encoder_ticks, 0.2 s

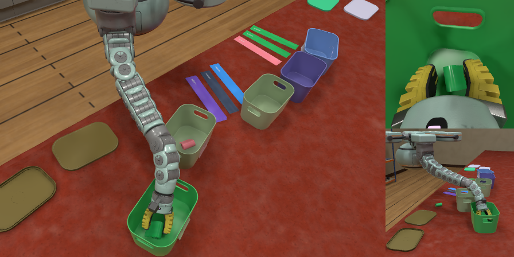R joints -13 23 -9 2 139 17 57, 803 184 66, 64 -12 -76, -18 -98 1, 44. Torso joints 579. Camera 1215 203 1099, -63 7 -78, -1 100 10
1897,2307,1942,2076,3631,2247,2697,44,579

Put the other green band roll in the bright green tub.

1900,2307,1940,2076,3628,2247,2699,43,607
